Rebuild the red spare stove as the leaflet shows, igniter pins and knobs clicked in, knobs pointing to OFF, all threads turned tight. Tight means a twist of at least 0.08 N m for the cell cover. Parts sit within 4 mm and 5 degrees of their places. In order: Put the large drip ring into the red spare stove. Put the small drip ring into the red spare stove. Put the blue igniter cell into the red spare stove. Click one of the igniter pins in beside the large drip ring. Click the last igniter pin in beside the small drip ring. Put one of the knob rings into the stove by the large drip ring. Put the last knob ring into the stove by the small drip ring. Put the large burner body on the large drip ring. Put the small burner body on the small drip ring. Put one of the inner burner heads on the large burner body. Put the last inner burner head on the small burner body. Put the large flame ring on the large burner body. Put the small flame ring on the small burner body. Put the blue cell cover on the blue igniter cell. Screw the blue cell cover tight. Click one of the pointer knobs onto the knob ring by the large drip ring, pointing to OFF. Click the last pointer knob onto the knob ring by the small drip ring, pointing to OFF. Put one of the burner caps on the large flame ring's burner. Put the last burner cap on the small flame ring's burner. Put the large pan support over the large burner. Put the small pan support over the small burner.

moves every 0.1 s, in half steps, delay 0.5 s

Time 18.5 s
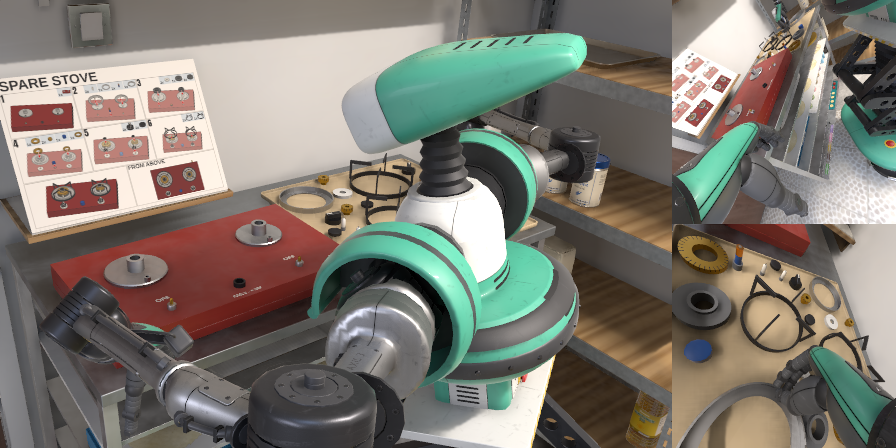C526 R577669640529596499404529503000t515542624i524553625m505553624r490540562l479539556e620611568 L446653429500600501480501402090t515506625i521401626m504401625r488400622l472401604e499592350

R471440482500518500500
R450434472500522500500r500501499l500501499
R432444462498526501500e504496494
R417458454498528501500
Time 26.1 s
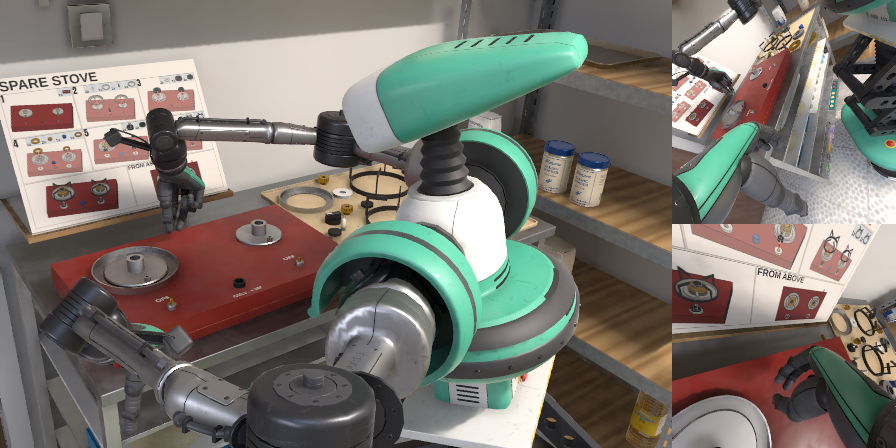C526 R429653557496597477519524595012t515534624i524561626m506560625r490541562l478540557e506607564 L446653429500600501480501402090t515506625i521401626m504401625r488400622l472401604e499592350

R578504575497508499500
R574502576499508498500
R571504579500508500500
R566504583498508501500
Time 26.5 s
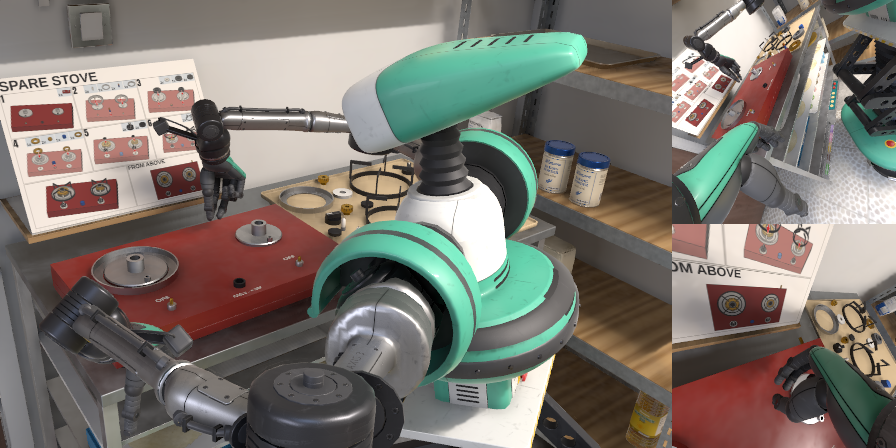C526 R447653572494597477525524594012t515533624i524560626m506560625r490540566l479539559e523606580 L446653429500600501480501402090t515506625i521401626m504401625r488400622l472401604e499592350

R563504586498508501500e566496514
R558502590500508500500
R555502593500508500500
R552502596500508500500
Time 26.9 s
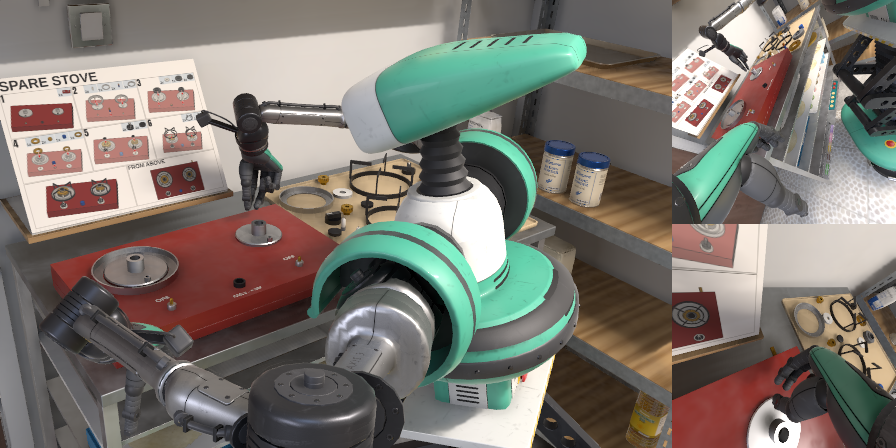C526 R464654588492597476530525592011t515533624i524560626m506560625r490540566l479539559e542607589 L446653429500600501480501402090t515506625i521401626m504401625r488400622l472401604e499592350

R546502598500508500500
R542504598500508500500
R538504599500510500500
R536504600500510500500e497494499
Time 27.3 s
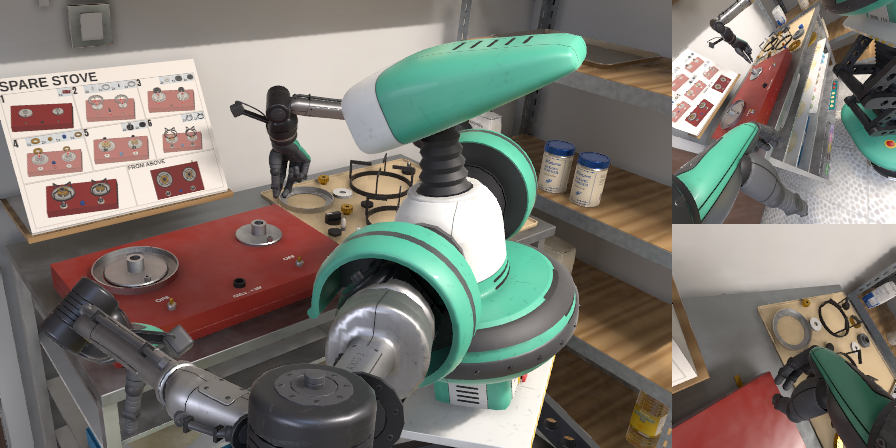C526 R477655608490596475536527589011t515533624i524560626m506560625r490540566l479539559e557607592 L446653429500600501480501402090t515506625i521401626m504401625r488400622l472401604e499592350

R536508600501508502500e491498499
R535514598503508501500
R534526594503508501500
R528536581501508502500
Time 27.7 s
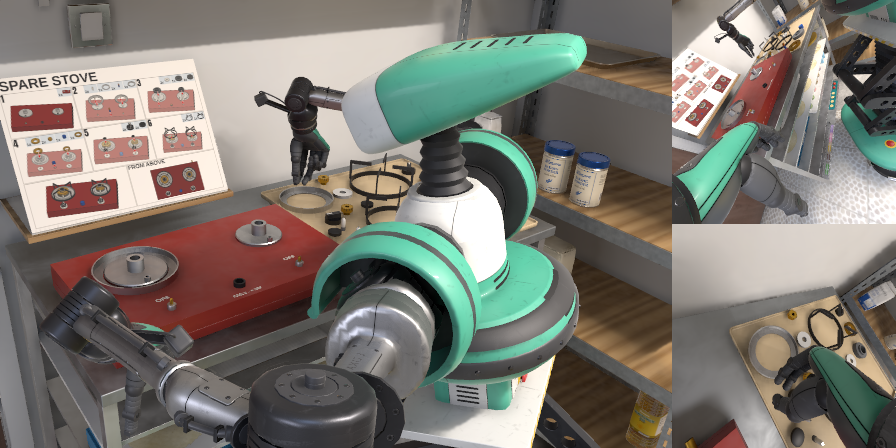C526 R487656629489596475541528587012t515533624i524560626m506560625r490540566l479539559e563608593 L446653429500600501480501402090t515506625i521401626m504401625r488400622l472401604e499592350

R519546561501506502500
R511548539502504499500
R504540518
R499526504503502501500
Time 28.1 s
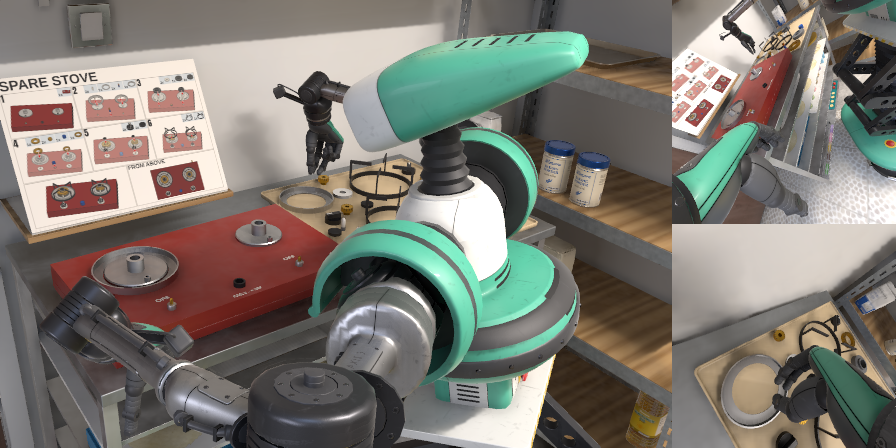C526 R495659651487596475547528584012t515533624i524560626m506560625r490540566l479539559e561608593 L446653429500600501480501402090t515506625i521401626m504401625r488400622l472401604e499592350

hold
R500502500
hold
hold
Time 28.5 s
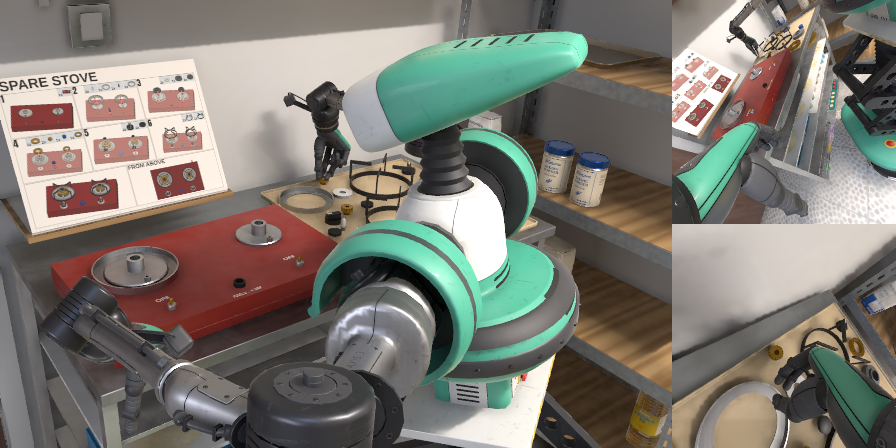C526 R499668663486596475550529582012t515533624i524560626m506560625r490540566l479539559e553611592 L446653429500600501480501402090t515506625i521401626m504401625r488400622l472401604e499592350

R499508498
R501516497499500498500
R502522499
R500524500
R500520500
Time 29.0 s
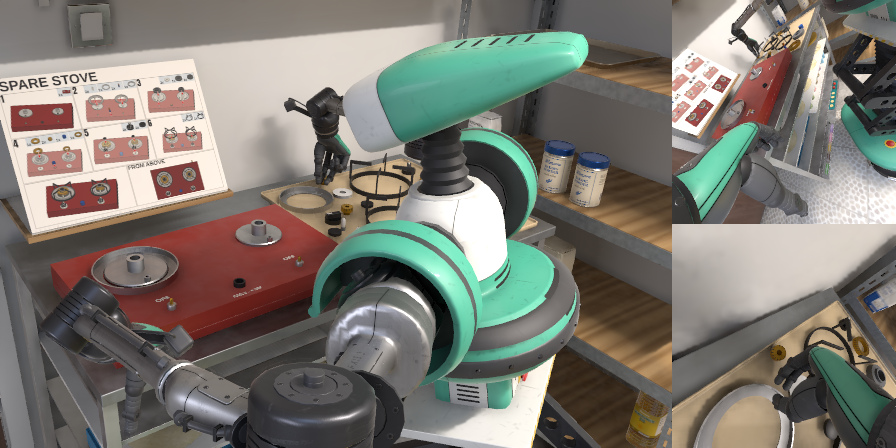C526 R499671663485596476550529582012t515533624i524560626m506560625r490540566l479539559e553612592 L446653429500600501480501402090t515506625i521401626m504401625r488400622l472401604e499592350

R500514500
R499508498
Ri500502500
hold
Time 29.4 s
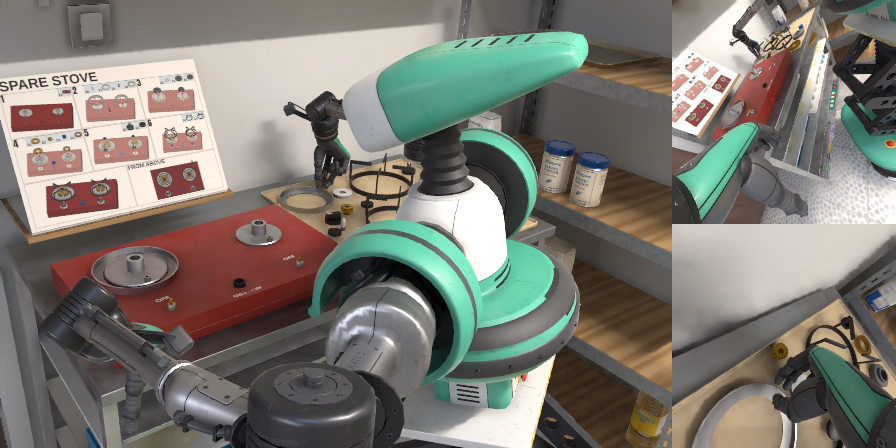C526 R499674663485596475550529582012t515533624i524560626m506560625r490540566l479539559e552613591 L446653429500600501480501402090t515506625i521401626m504401625r488400622l472401604e499592350

Rt500505500i500496500m500495500
R499506498i500497501
Ri500496501m500495500
Rt500504500i500495500m500495500
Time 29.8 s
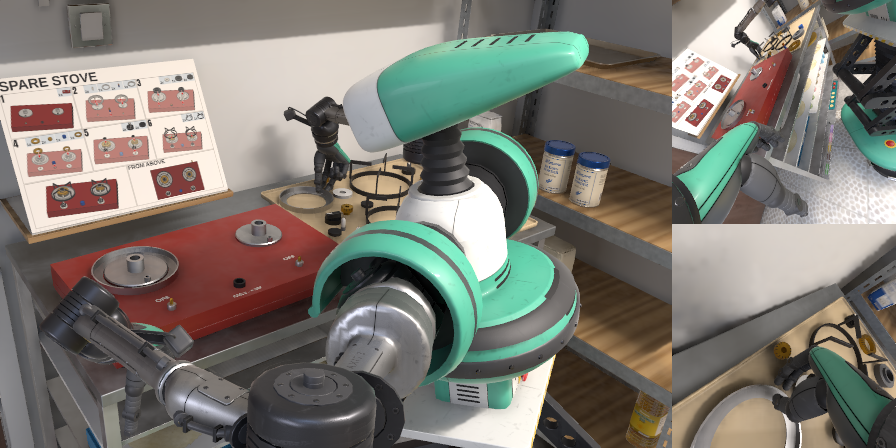C526 R499676663485596476550528582011t515533624i524559625m506560625r490540566l479539559e552614591 L446653429500600501480501402090t515506625i521401626m504401625r488400622l472401604e499592350

Rt500499500i500493500m500495500
Rt500504499i499497499m500499499
R497498497t501510496i499498498m500497497r500500497l500500498
R497484497t502517494i498496497m500495496
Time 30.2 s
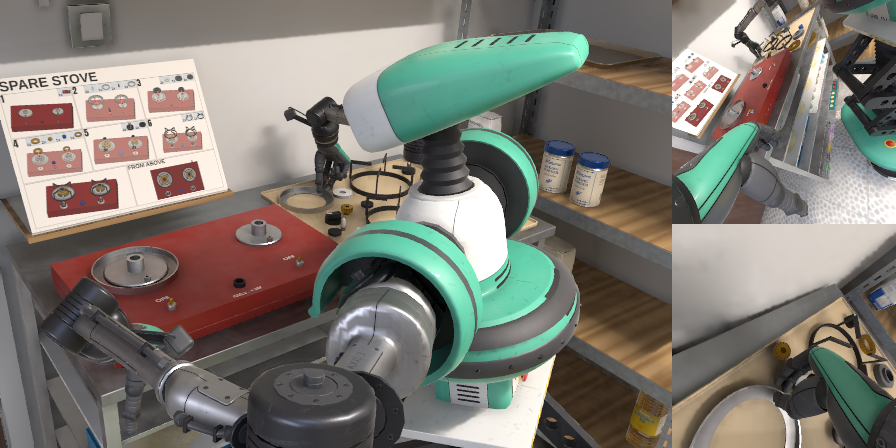C526 R499676663485596476550528582004t515537624i524557626m506555626r490540566l479539559e552614591 L446653429500600501480501402090t515506625i521401626m504401625r488400622l472401604e499592350

R499470498t502514494r500500497l501500497
R502462499t501511496r500500497
R500470500t500507497l501501498
R500486500t500509497r500500497l500500498
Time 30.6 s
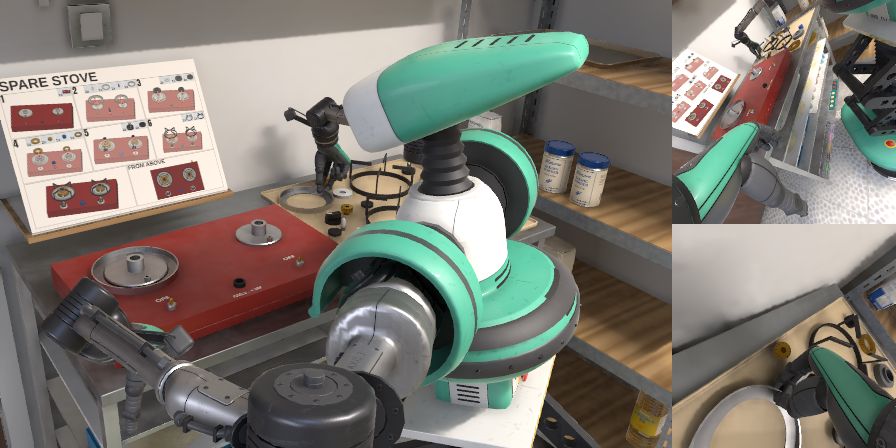C526 R499676663485596476550528582000t515538624i524552626m506552625r490540566l479539559e552615591 L446653429500600501480501402090t515506625i521401626m504401625r488400622l472401604e499592350

Rt501511496i499494498m499494497l500500498
Rt501513495i499494498m499493497r500501497l500500498
Rl500501498
R500488494500498500500t501513495m500494497r500501498l500501498
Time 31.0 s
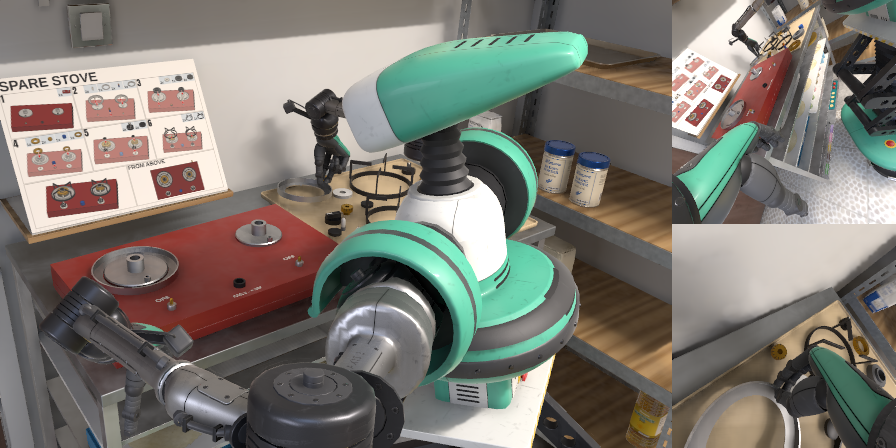C526 R499670663485596476550528582000t516541623i523553625m506552625r490540562l479539556e552613591 L446652429500600501480501402090t515506625i521401626m504401625r488400622l472401604e499592350

R499470485500494500500r500501498
R495456468500488500500e538480506
R490454446500484500500r500501499l500501499
R488460426500482500500
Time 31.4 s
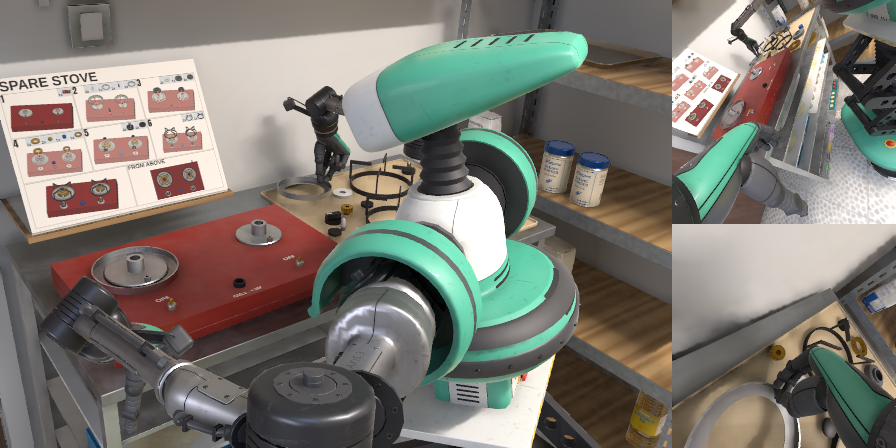C526 R499670663486596476550528582000t515541623i523553625m506552624r490541559l479540553e552612592 L446653429500600501480501402090t515506625i521401626m504401625r488400622l472401604e499592350

R484464410500480500500
R480468403498478501500
R477470402497476499500
R473474403497478499500
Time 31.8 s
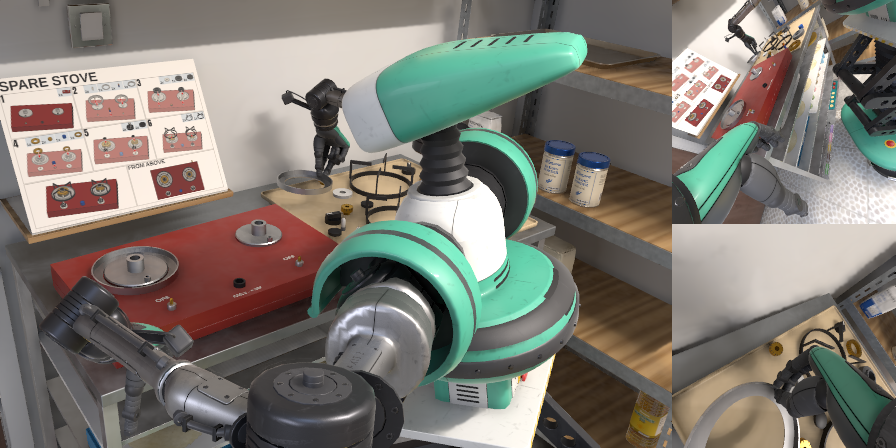C526 R498663658487596475545528585000t515541623i523553625m506552625r490542557l478541552e557610592 L446653429500600501480501402090t515506625i521401626m504401625r488400622l472401604e499592350

R466474406497478499500
R460474408497478499500
R454474408498478501500e477490501
R448474410500478500500e466488501
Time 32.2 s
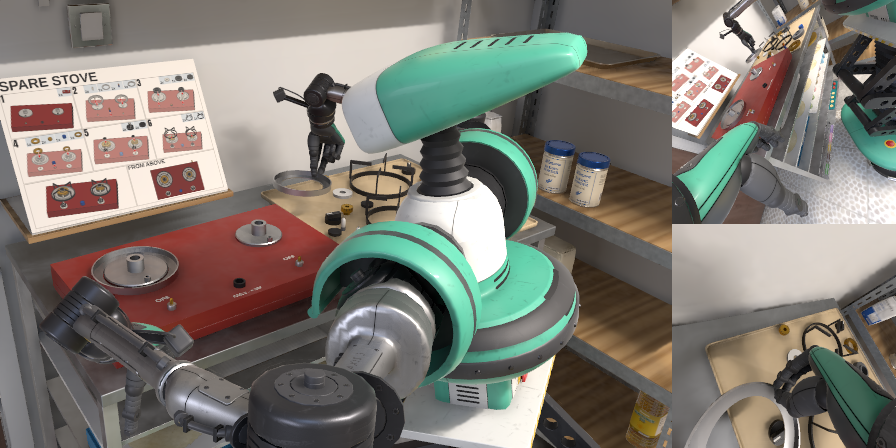C526 R494656638491596474531527591000t515541623i523552625m506552625r490542556l478541551e568608593 L446653429500600501480501402090t515506625i521401626m504401625r488400622l472401604e499592350

R444474416499478498500e456490500
R440480417497478499500e447492499
R439486421498478501500
R446498429500480500500
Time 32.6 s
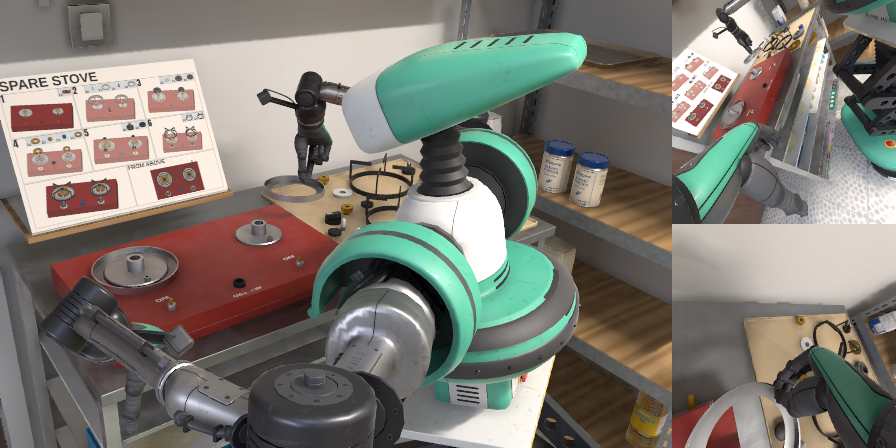C526 R487651618496596473516527595000t515541623i523552625m506552625r490542556l478541551e569608593 L446653429500600501480500402090t515506625i521401626m504401625r488400622l472401604e499592350

R457514443500484500500
R473528463498488501500
R489532485
R499524496
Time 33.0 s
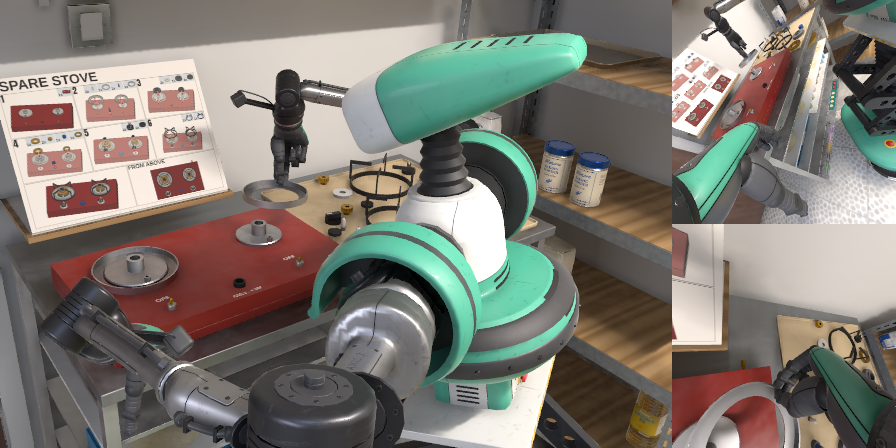C526 R475646599501596473500527596000t515541623i523552625m506552625r490542556l478541551e560606593 L446653429500600501480501402090t515506625i521401626m504401625r488400622l472401604e499592350

hold
hold
hold
R500500500
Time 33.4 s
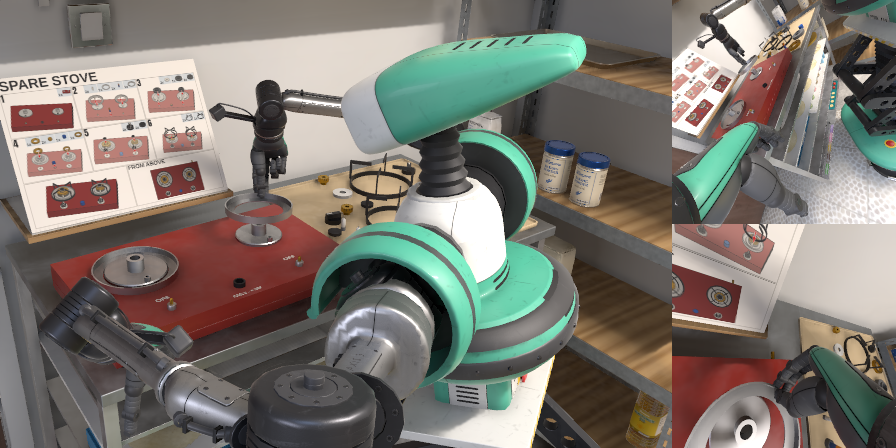C526 R467650589505596473490527596000t515541623i523552625m506552625r490542556l478541551e552606592 L446653429500600501480501402090t515506625i521401626m504401625r488400622l472401604e499592350

R501500502502500499500
R501498502506500500500
R500498500511500501500
R501510497509500501500
R501520497
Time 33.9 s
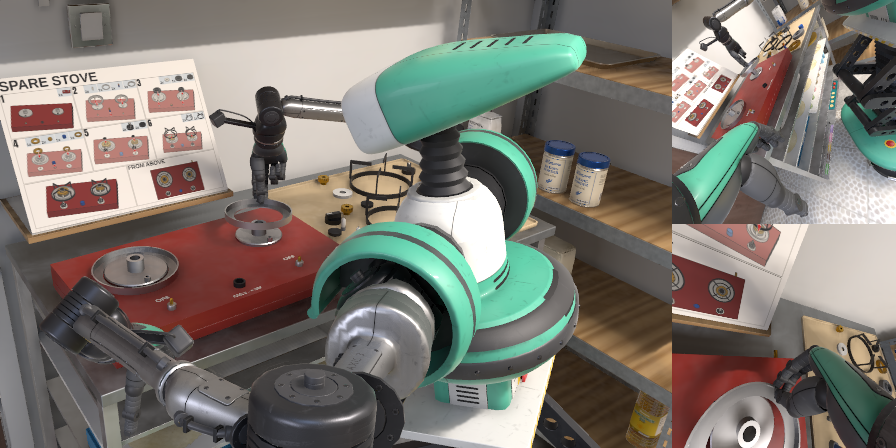C526 R467652588504596473490528596000t515541623i523552625m506552625r490542556l478541551e552607592 L446653429500600501480501402090t515506625i521401626m504401625r488400622l472401604e499592350

R501524502
R501524502
R500526500
R500524500
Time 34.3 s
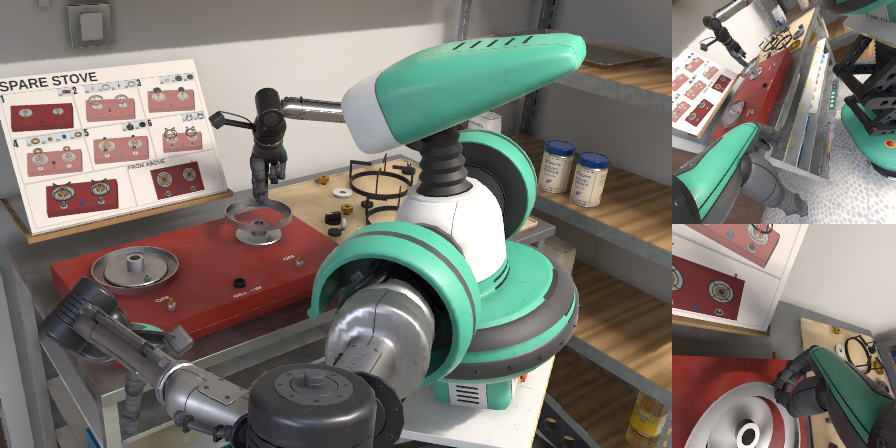C526 R467652589504597477490523597000t515541623i523552625m506552625r490542556l478541551e551607592 L446653429500600501480501402090t515506625i521401626m504401625r488400622l472401604e499592350

R500518500
R502512499
R502508499
R500508500
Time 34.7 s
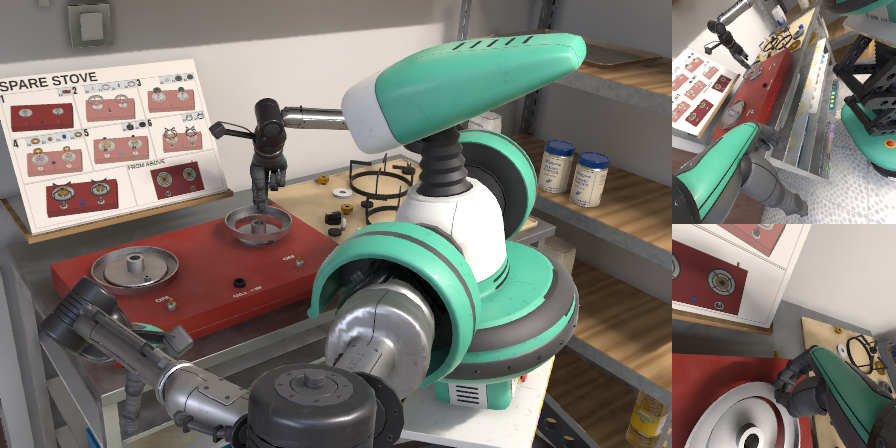C526 R467657589504598479490522597000t515541623i523552625m506552625r490542556l478541551e552609592 L446653429500600501480501402090t515506625i521401626m504401625r488400622l472401604e499592350

hold
hold
Rt500510497i499496499m499495498r500501499
Rt500503499i500499499m500498499r500501500
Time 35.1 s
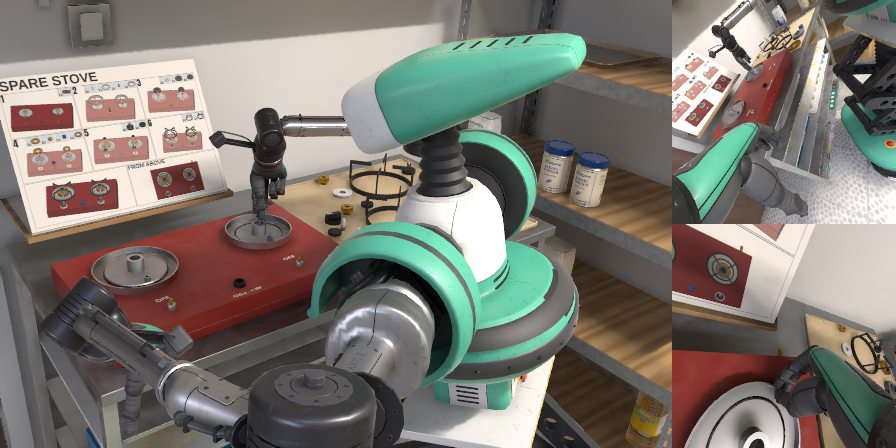C526 R467661589504598479490522597000t515541623i523552625m506552625r490542556l478541551e552611592 L446653429500600501480501402090t515506625i521401626m504401625r488400622l472401604e499592350

Rt500499500i500501500m500501500r500499500
Rt500499500i500501500m500502500r500499500
Rt500498500i500502500m500502500
Rt500498500i500503500m500503500
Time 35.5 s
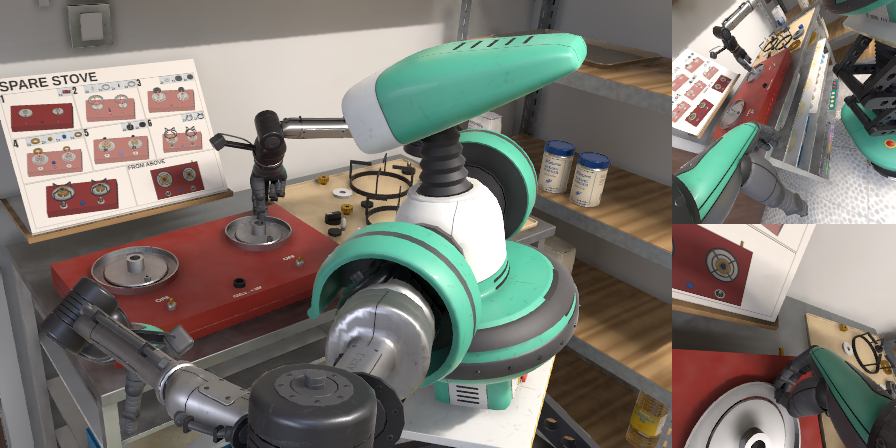C526 R467662589504598479490522597000t515541623i523552625m506552624r490542556l478541551e552611592 L446653429500600501480501402090t515506625i521401626m504401625r488400622l472401604e499592350

Rt500497500i500505500m500503500
Rt500498500
Rt501500500i500504501
Rt500501500i500504501
R500498500
R500486500i501503501e500488500
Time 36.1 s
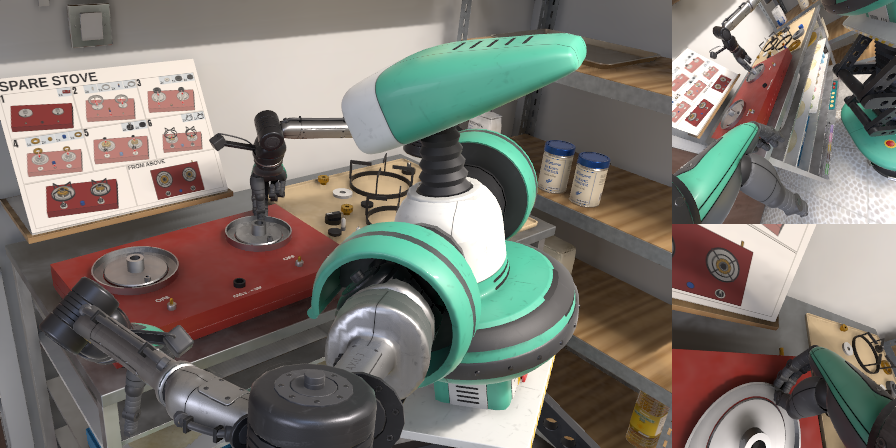C526 R467662589504598478490522597001t515538624i523554625m506554624r490542556l478541551e552611592 L446653429500600501480501402090t515506625i521401626m504401625r488400622l472401604e499592350

R500468500
R502450499t500499500m500503500r500499502l500499503
R502442499t500498500r500499506
R500446500t500497501m500503501r500499505l501498504
R500458500l501499504
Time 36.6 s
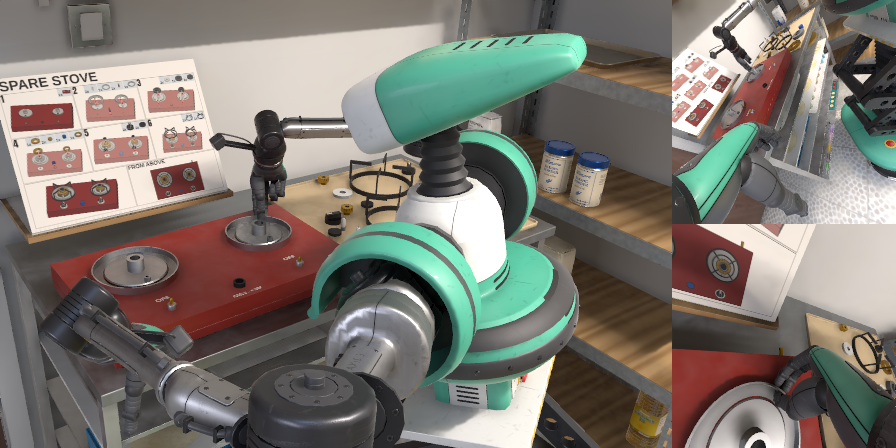C526 R467662589504598478490522597006t515537624i523559625m506556625r490542556l478541551e552611592 L446653429500600501480501402090t515506625i521401626m504401625r488400622l472401604e499592350

R500478500r500500502l500500503
R500492500r500500502l500500503
hold
Rr500500502
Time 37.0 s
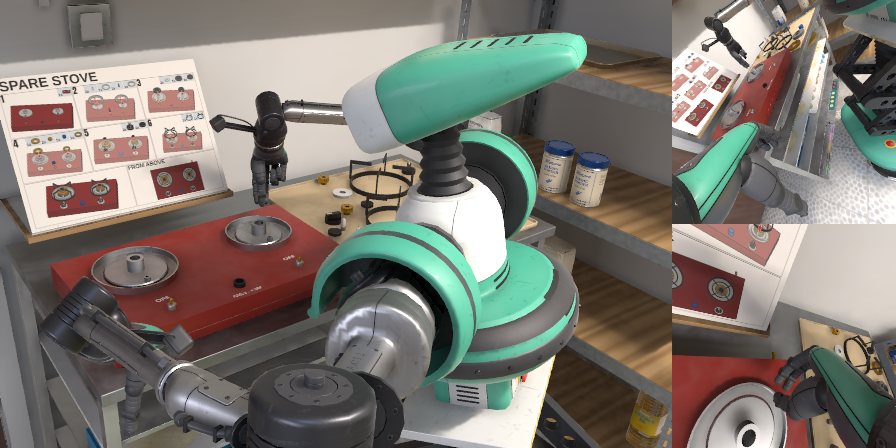C526 R467651589504598479490522597009t515536624i524560626m506559625r491541560l478540554e552607592 L446653429500600501480501402090t515506625i521401626m504401625r488400622l472401604e499592350

Rr500500502l500500501
B497494498
Rr500500502 B491483495
R506500504500500500500 L506496504498500501500 B485472493
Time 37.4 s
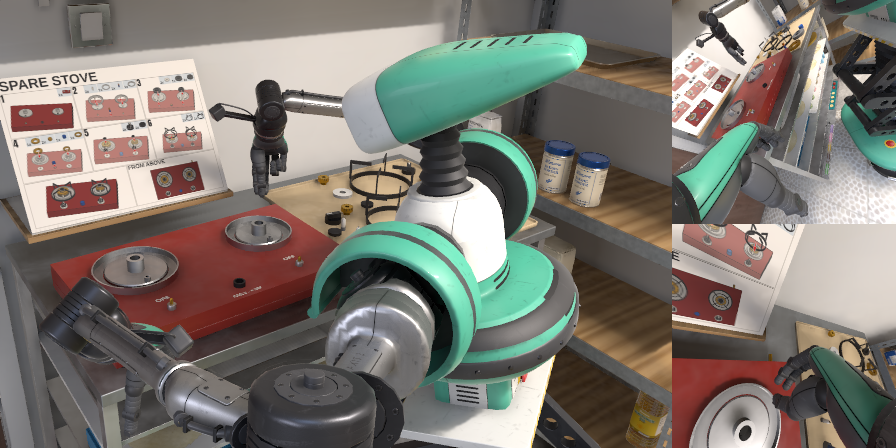C526 R467647589504598479490522597011t515534625i524560626m506560625r491540563l478539558e551606591 L446653429500600501480501402090t515506625i521401626m504401625r488400622l472401604e499592350

B482466491
B481464490
B483468491
B487476494
B493487496
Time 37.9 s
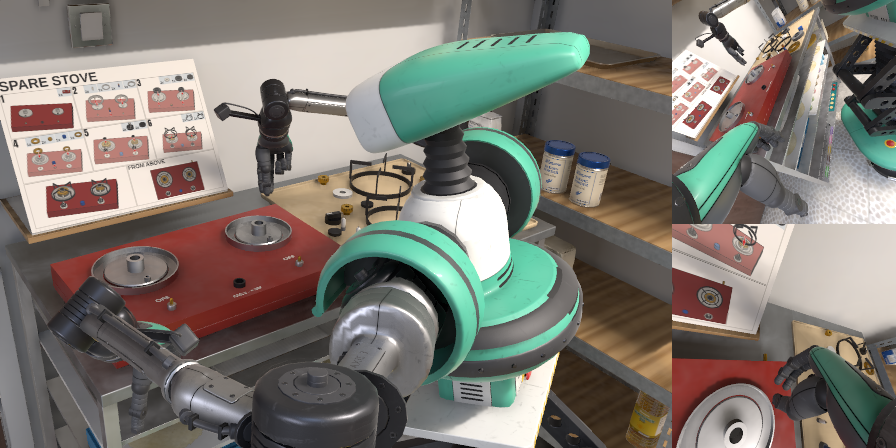C526 R472647592504598479491521597011t515534625i524560626m506560625r491540566l478539559e555606594 L449653432500600501479501402090t515506625i521401626m504401625r488400622l472401604e501592353

hold
L494502496
hold
hold
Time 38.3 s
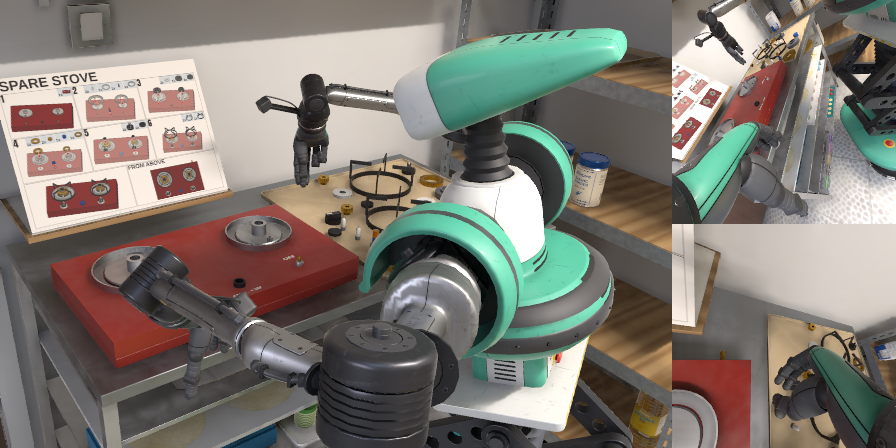C526 R490647606503598478493522597011t515534625i524560626m506560625r491540566l478539559e572606604 L463652447499600500476500403090t515506625i521401626m504401625r488400622l472401604e511592365

hold
hold
hold
R501498497i500499500 L497498499
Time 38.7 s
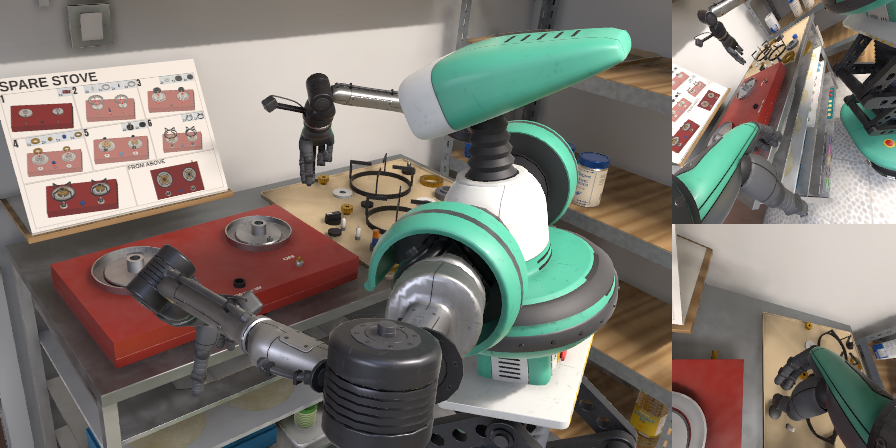C526 R491647607503598479494522597011t515534625i524560626m506560625r491540566l478539559e576606606 L463653448500600500476500403090t515506625i521401626m504401625r488400622l472401604e513592367

R511492488503508501500t500495500i500505500m500505500 L487488498506494498500
R523486473504516501500t500493500i500507500m500506500 L471478495512488498500
R536494456508520499500i500506500 L453480491516484499500
R545508445510526499500 L439486489520480497500
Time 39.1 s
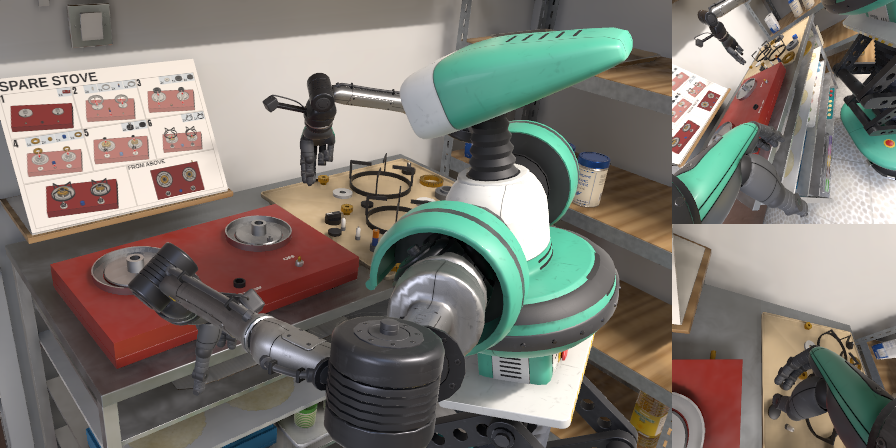C526 R492647607503598479494522597011t515534625i524560626m506560625r491540566l478539559e576606606 L464652448500600500476500403090t515506625i521401626m504401625r488400622l472401604e513592367

R552520442510530499500m500501500 L431492490522480497500
R560524446508530499500e515490501 L429494490523478499500
R570526457509530497500e523468500 L429498490523478499500
R578524469509532497500e527464499 L430498488523478500500
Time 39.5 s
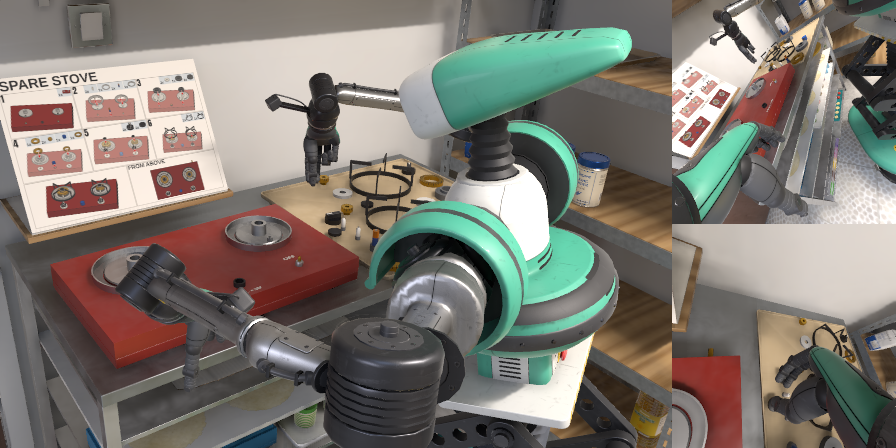C526 R495646603501598481501519598021t515529625i524565625m506565625r491540566l478539559e576606606 L459649448500600506482506402090t515506625i521401626m504401625r488400622l472401604e514592367

R580524481509532495500e534464499 L433502489522480501500
R580528492508530493500e534472499 L440510491518482502500
R569526498507528496500e527482497 L458516493513486502500
R554532498507524496500e517494501 L478526497507492502500
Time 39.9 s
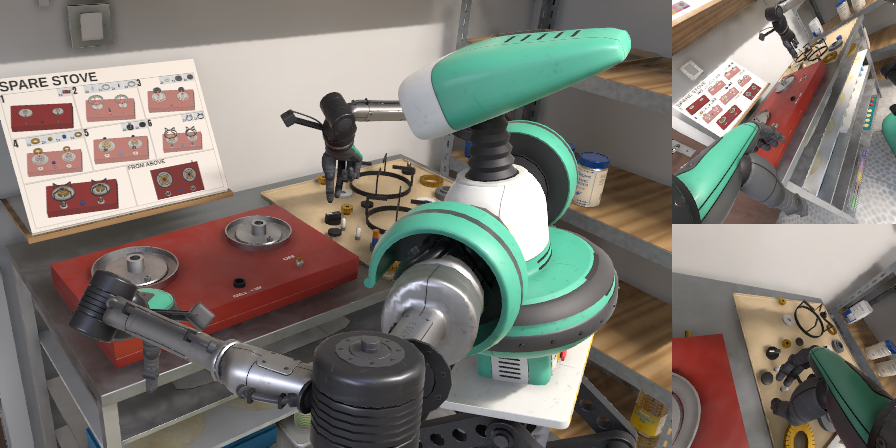C526 R507650592497599489522511597024t515527625i524566626m506566625r491540566l478539559e579606607 L444648446500597523498523403090t515506625i521401626m504401625r488400622l472401604e511596367

R532530500505514496500e506494500 L490514501
R515528501501506497500e501498502 L498506501
R506516500e499502503
hold
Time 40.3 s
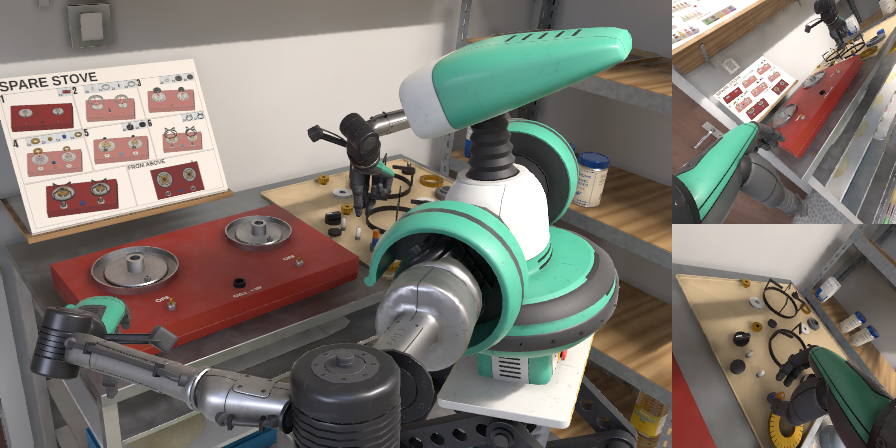C526 R524655588498600497544503590024t515527625i524566626m506566625r491540566l478539559e586598606 L430649444496593537511537408090t515506625i521401626m504401625r488400622l472401604e506601368

hold
hold
hold
hold
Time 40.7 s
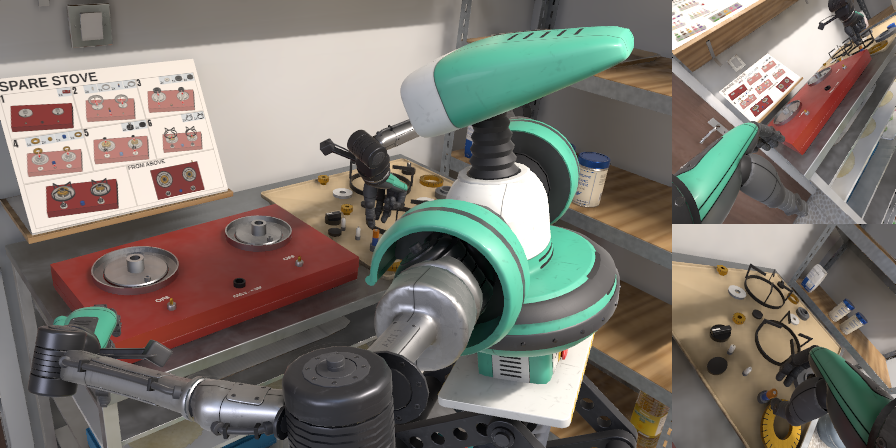C526 R530662588500600500552500585024t515527625i524566626m506566625r491540566l478539559e589598606 L428652444494592539513539409090t515506625i521401626m504401625r488400622l472401604e505602369

R503514501
R504526501
R503528501
R502524499
R500514500
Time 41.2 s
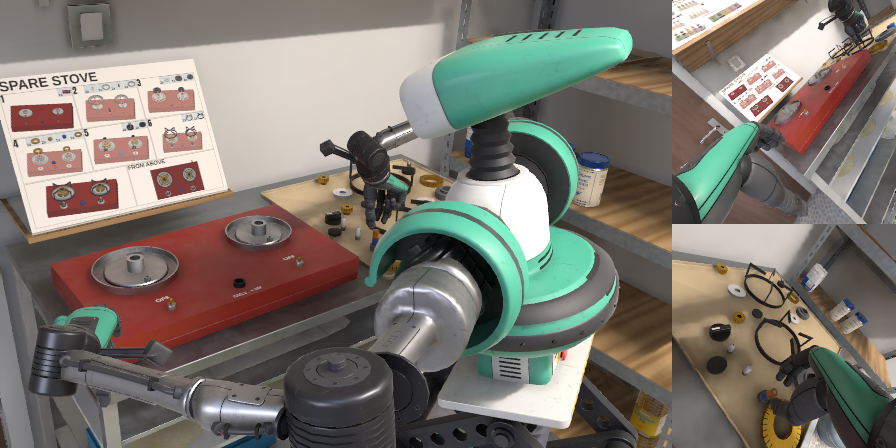C526 R530661588500600500552500585024t515527625i524566626m506566625r491540566l478539559e589598606 L428652444494592538513539409090t515506625i521401626m504401625r488400622l472401604e505602369

R500502500
hold
Rt500504500i500497500m500497500
Rt500507500i500494500m500495500
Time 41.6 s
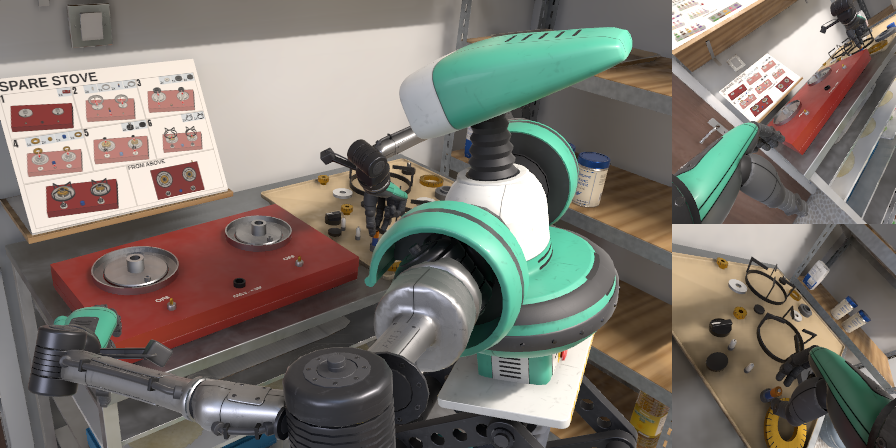C526 R531667589500600500552500585024t515527625i524566626m506566625r491540566l478539559e589599606 L428652444494592538513539409090t515506625i521401626m504401625r488400622l472401604e505602369

Rm500495500
Rt500506500i500494500m500495500
Rt500506500i500494500m500495500
Rt500506500i500494500m500494500
Rt500501499i499499499m500494499
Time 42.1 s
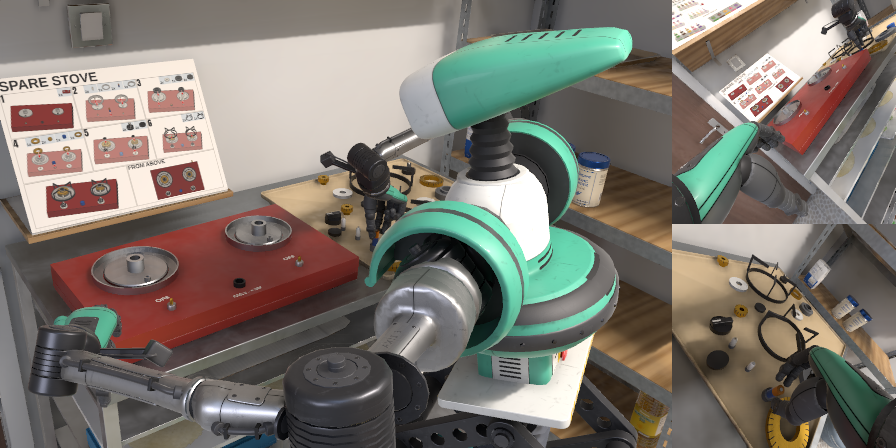C526 R531668588500600500552500585021t515529625i524565626m506565626r491540566l478539559e588600607 L428652444494592538513539409090t515506625i521401626m504401625r488400622l472401604e505602369

Rt501507498i499496499m500498499
Rt502514495i498494498m500497497r499500497l501500498
Rt502517495i499493498m500496497
R500498500t502515495r500500497l501501497
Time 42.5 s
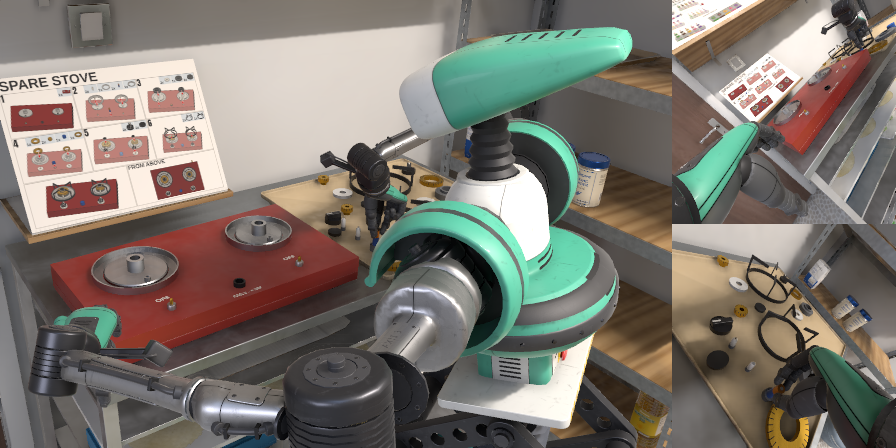C526 R531668588500600500552500585008t515535625i524558626m506558626r491540566l478539559e588600607 L428652444494592538513539409090t515506625i521401626m504401625r488400622l472401604e505602369

R500486500i498492497m499494497r500500497
R500472500l501500498
R500466500r500500497l500500498
R502466499e506488500
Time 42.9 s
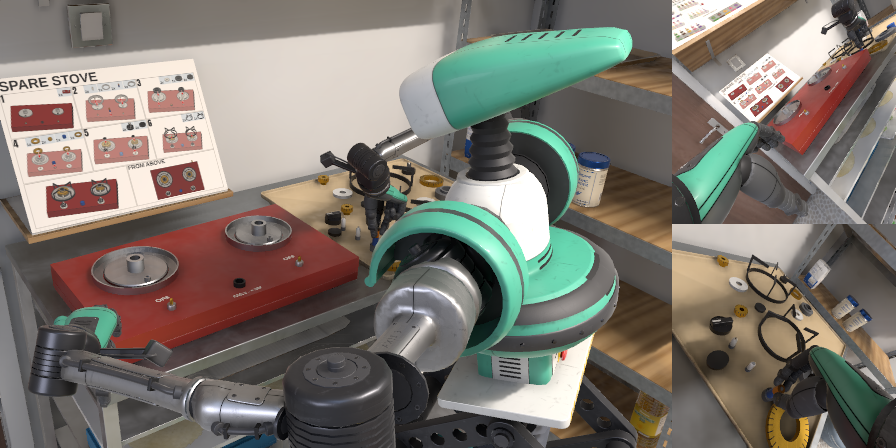C526 R531668589500600500552500585006t515537625i524558626m507557625r490540565l479539558e588600607 L428652444494592538513539409090t515506625i521401626m504401625r488400622l472401604e505602369

R502478499i498491497r500501497l500500498e504490499
Rt502514495l500501498e499496498
R500500500499500498500i498490496r500501497l500501498
Rl500501498
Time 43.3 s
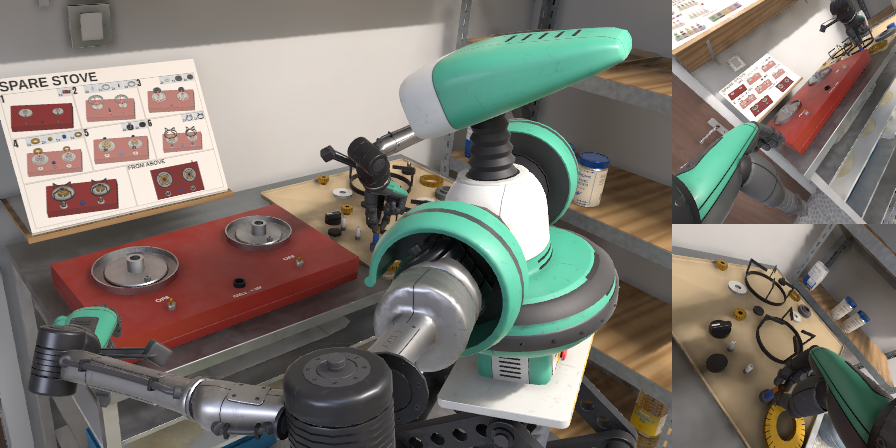C526 R531664589500600500552500585005t514538624i524558626m506557625r490540562l479540555e589599606 L428652444494592538513539409090t515506625i521401626m504401625r488400622l472401604e505602369

R497498499t503515495m500494498r500501498
R493482492500494500500
R486464484500486500500t503516494r499501499
R468460467501480502500m500494497r499501499e466464493
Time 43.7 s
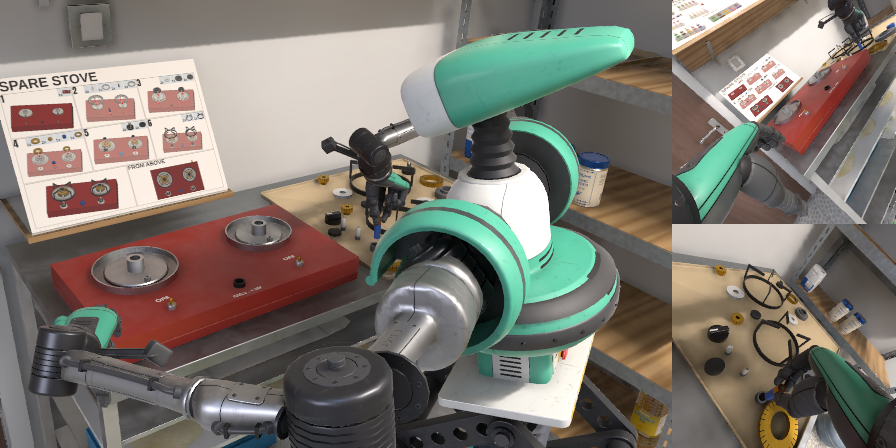C526 R531660589500600500552500585005t514538624i524558626m506557625r490541558l478541553e590598606 L428652444494592538513539409090t515506625i521401626m504401625r488400622l472401604e505602369

R451464449503476501500t503517494i498490496e439446487
R438470437502472499500i498489496m500493497e420436476
R429476429500470500500e414430466
R429482427501470502500t503517494e414442459
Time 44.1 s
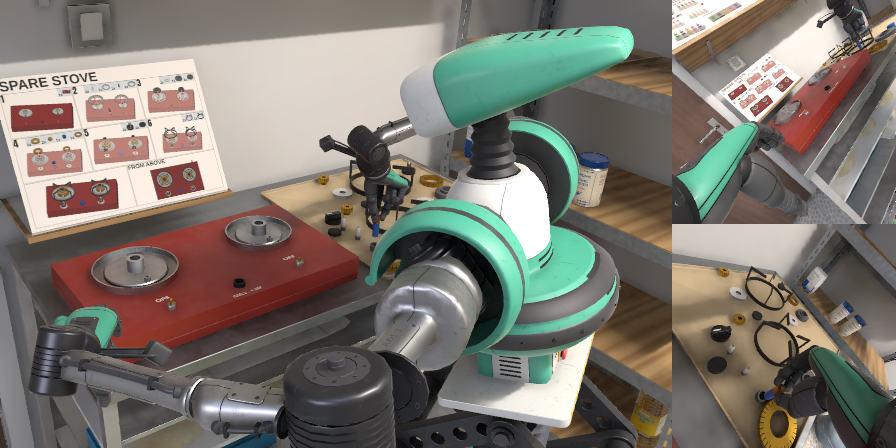C526 R530657587500600500549500587005t514538624i524558626m506557625r490542556l478541551e589597606 L428652444494592538513539409090t515506625i521401626m504401625r488400622l472401604e505602369

R431484426501470502500e420446451
R431484426501468502500e426450445
R429484427501468502500e431466447
R429484427501468502500e435482450
